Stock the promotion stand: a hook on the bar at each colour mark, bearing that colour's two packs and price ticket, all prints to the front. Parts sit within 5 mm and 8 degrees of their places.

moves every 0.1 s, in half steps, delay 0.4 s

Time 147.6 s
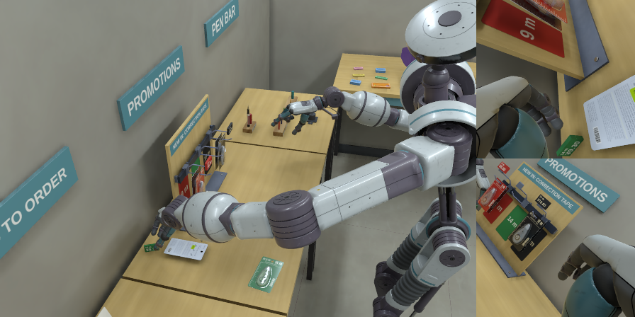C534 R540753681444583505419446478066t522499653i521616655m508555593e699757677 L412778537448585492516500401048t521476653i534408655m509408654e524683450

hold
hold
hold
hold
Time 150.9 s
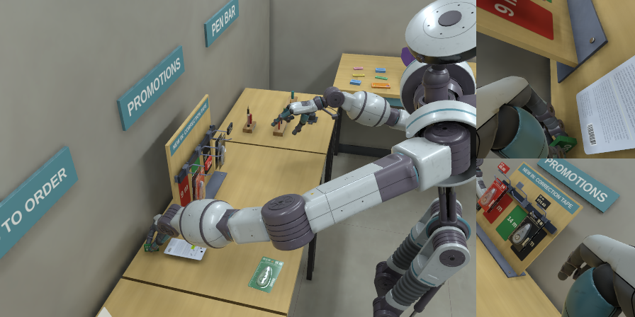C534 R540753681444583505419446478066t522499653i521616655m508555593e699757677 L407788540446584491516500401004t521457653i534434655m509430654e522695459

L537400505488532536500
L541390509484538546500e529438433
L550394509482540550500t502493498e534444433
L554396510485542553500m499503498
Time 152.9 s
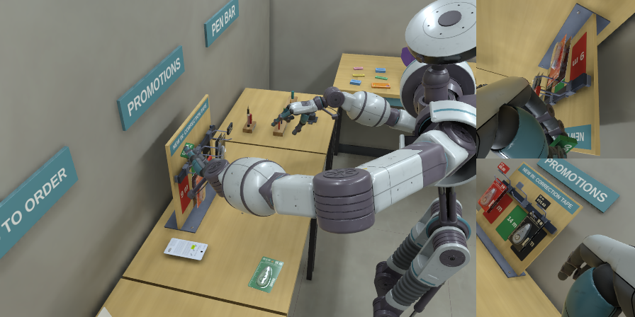C534 R540753681444582505419446478066t522499653i521616655m508555593e699757677 L451698556443474578472417452004t521457653i534434655m509430654e545646422

L522458529473542549500e486488520
L519464532471540547500e482482527
L516470532468540547500
L516470535467540546500
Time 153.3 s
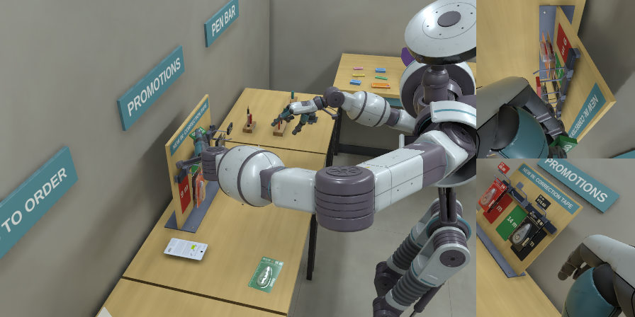C534 R540753681444583505419446478066t522499653i521616655m508555593e699757677 L459687562480474594495404472005t521457653i534435655m509430655e545645422

L515470537465538544500
L513478538463538544500t501494499m500502499e480448556
L513482538460538542500t501495499e478452560
L509486539458538540500e483442567
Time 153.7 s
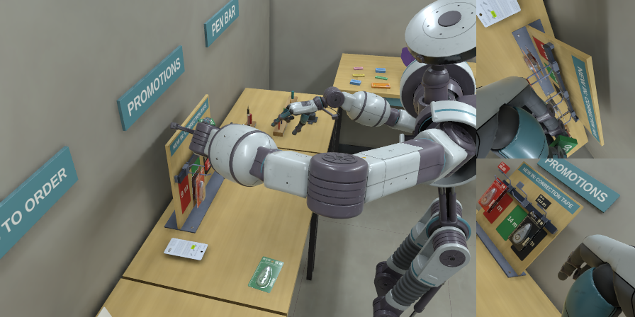C534 R540753680444583505419446478066t522499653i521616655m508555593e699757677 L465681568515495599524403491005t521457653i534435655m509430655e542640427

L509488539458538540500t501494499i499504499e484432579
L508490541457538539500m499503499e489428586
L508498544455540535500t502494498e488434596
L505504544455540532500e486442603
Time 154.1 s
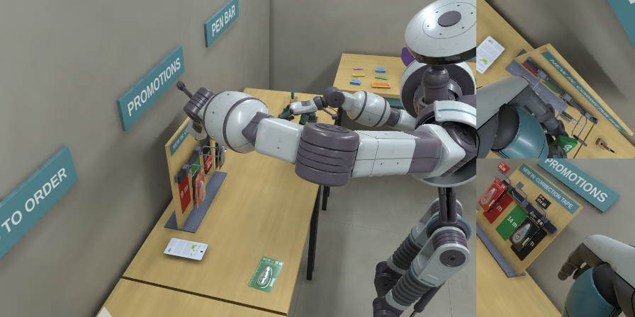C534 R540753681444583505419446478066t522499653i521616655m508555593e699757677 L469678575537530588553415506005t521457653i534435655m509430655e538629439

L504506545455542529500e488452605
L505512544454544528500e482476599
L505518547454544528500e483482601
L502524547454542528500
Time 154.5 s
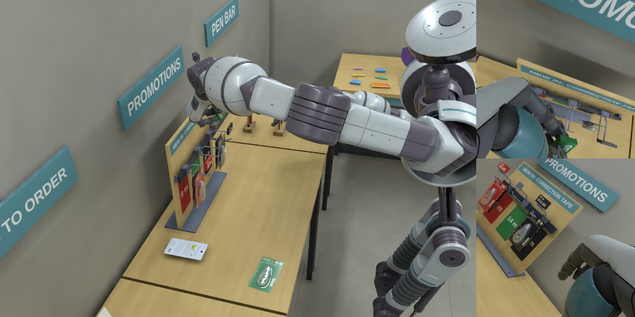C534 R540753681444583505419446478066t522499653i521616655m508555593e699757677 L471678582546565560576436511004t521457654i534435655m509430655e535616456

L504532548451540528500
L505532549451540531500
L506542548453538535500e502490605
L506554545454536539500e500502595
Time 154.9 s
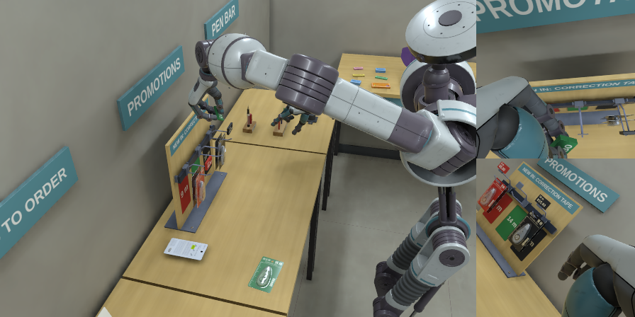C534 R540753680444583505419446478066t522499653i521616655m508555593e699757677 L471682590542588519590456503004t521457653i534435655m509431654e532609478

L506566539455534540500e493518591
L506572537458530543500e483540578
L505586530465524536500e467568557
L503578523476516527500e467572537
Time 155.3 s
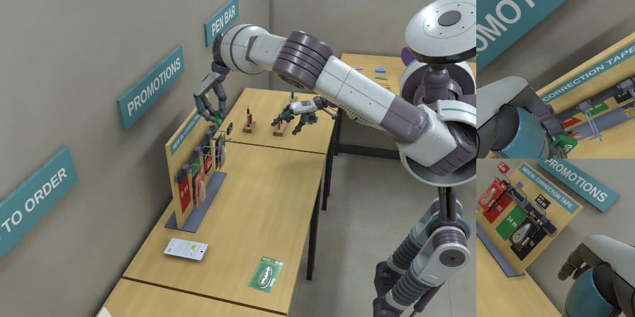C534 R540754681444583505419446478066t522499653i521616655m508555593e699757677 L471690598520595477597477489004t521457653i534435655m509431654e532604502

L502570513489508514500e465574516
L501548504e472558498
L500522500e483534492
Lt501495499m500501499
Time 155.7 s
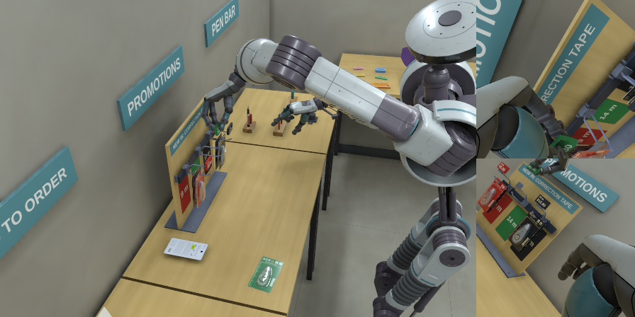C534 R540753681444582505419446478066t522499653i521616655m508555593e699757677 L470704604487586450596499473004t521457653i534435655m509431654e528612518

hold
hold
hold
hold
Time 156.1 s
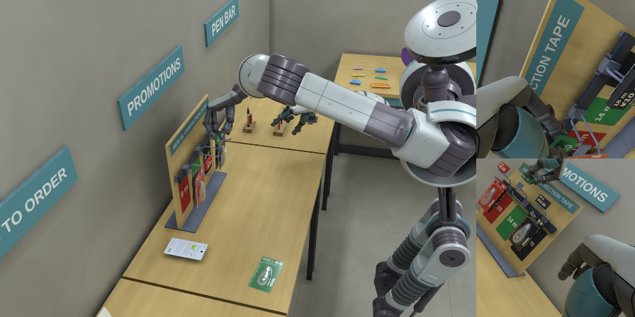C534 R540753680444583505419446478066t522499653i521616655m508555593e699757677 L470713605483584448596502471004t521457653i534435655m509431654e523624519

L500502497
L500502497
hold
hold
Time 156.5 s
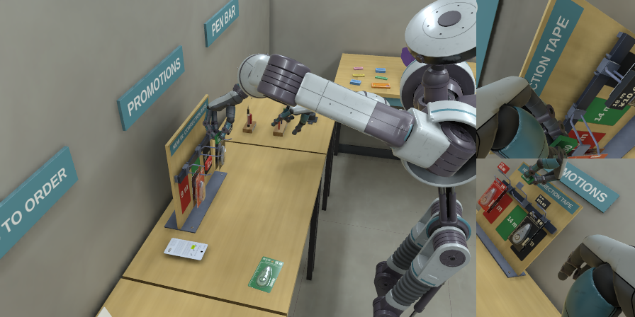C534 R540753681444583505419446478066t522499653i521616655m508555593e699757677 L470713605483584448596502471005t521458653i534435655m509430654e522624519

L501502499504498504500e496508493
L503502497509494508500e491516486
L503504497510492510500e490520485
L503504497510492510500e490522487
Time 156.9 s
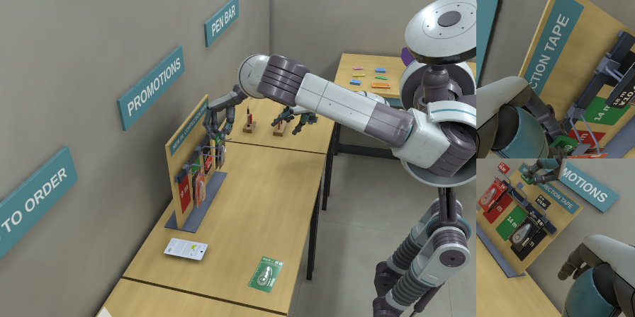C534 R540753681444583505419446478066t522499653i521616655m508555593e699757677 L470713605483584448596502471005t521458653i534435655m509430654e522624519

L503504497510492510500
L504504499509494508500
L503506500506496506500
L503506500
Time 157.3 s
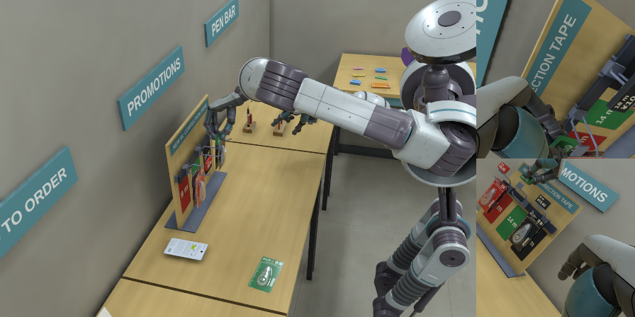C534 R540753681444583505419446478066t522499653i521616655m508555593e699757677 L471713605480586453597509476005t521458653i534435655m509430654e521627517

L500504500500498503500
hold
L500502500500500500500
hold
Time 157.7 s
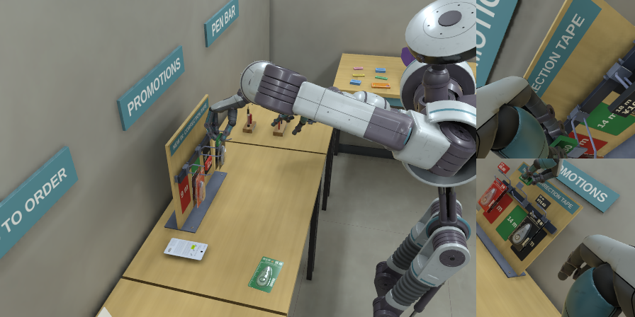C534 R540753681444583505419446478066t522499653i521616655m508555593e699757677 L471714605478587457597515480005t521458653i534435655m509430654e520629515

hold
hold
L500504500501500499500
L500508500
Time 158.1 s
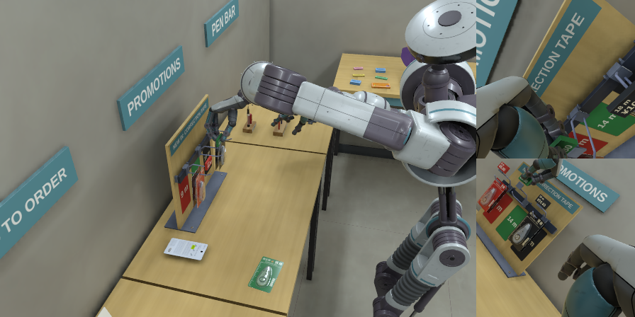C534 R540753681444583505419446478066t522499653i521616655m508555593e699757677 L471715605477587457597516481005t521458653i534435655m509430654e520629515

L500512500
L500514500
L500518500
L500518500
L500514500
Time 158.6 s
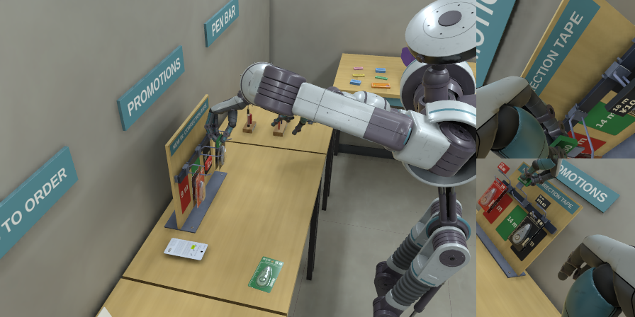C534 R540753681444583505419446478066t522499653i521616655m508555593e699757677 L471716605478588457597515481005t521458653i534435655m509430654e520630515

hold
L500502500
hold
hold
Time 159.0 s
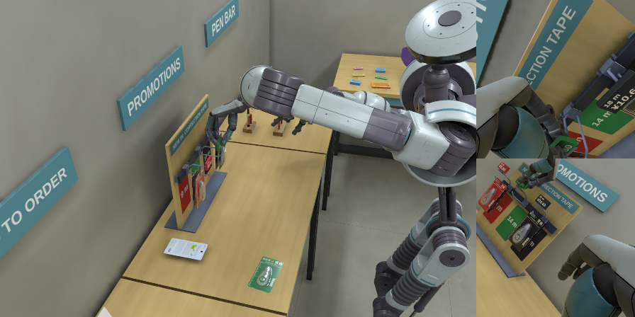C534 R540753681444583505419446478066t522499653i521616655m508555593e699757677 L471720605478588457597515481005t521458653i534435655m509430654e519632516

hold
hold
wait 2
L501498501
hold
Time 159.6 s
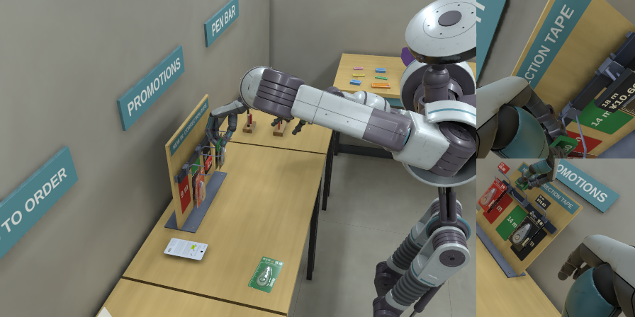C534 R540753681444583505419446478066t522499653i521616655m508555593e699757677 L471720605478588457597515481005t521458653i534435655m509430654e519632516

L500500500
hold
Lt500498499i499502499m500501500
Lt501500500i500499500m500501500
Lt500501500m500499500
Li500499500
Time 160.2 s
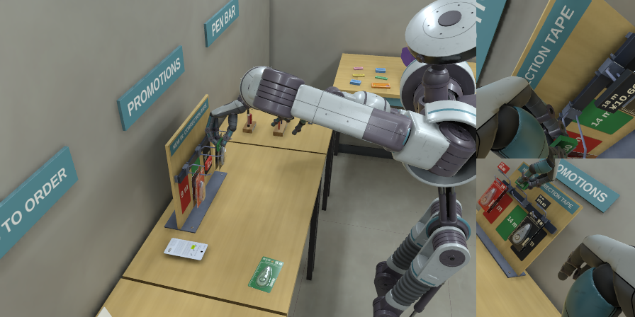C534 R540753681444583505419446478066t522499653i521616655m508555593e699757677 L471720605478588457597515481005t521458653i534435655m509430654e519632516

Lt500501500i500499500m500498500
Lt500501500m500498500
Lt500505500i500495500m500495500
Li500490500m500494500
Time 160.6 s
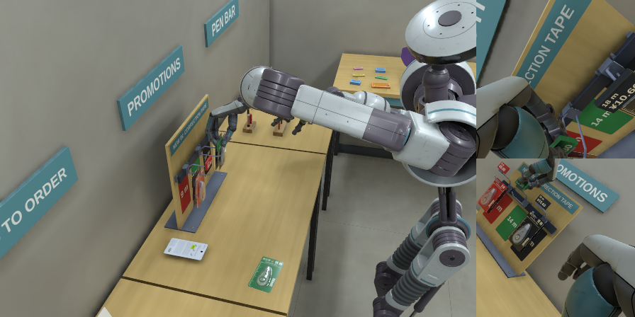C534 R540753681444583505419446478066t522499653i521616655m508555593e699757677 L471720605478588457597515481006t521459653i534434656m509430654e519632516

Lt500502500i500489500m500496500
Lt500499500i499494499
Lt500498500
hold
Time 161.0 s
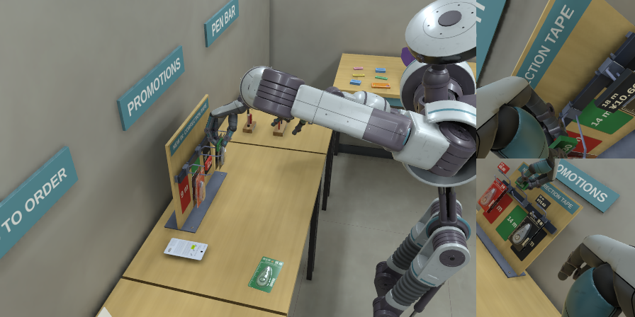C534 R540753681444583505419446478066t522499653i521616655m508555593e699757677 L471720605478588457597515481011t521461654i534432655m509427654e519632516

hold
hold
hold
L500480500t500503500i500497500m500496500
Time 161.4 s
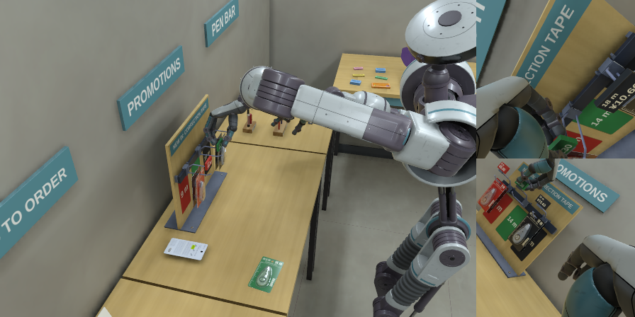C534 R540753681444583505419446478066t522499653i521616655m508555593e699757677 L471720605478588457597515481019t521462654i533423655m509423654e519632516

L504456499503500500500t500507500i500493500m500493500
L514434491507498501500t500509500i500490500m500490500
L526428478514496500500t500511500i500489500m500489500
L538424461525486497500t500511500i500490500m500489500
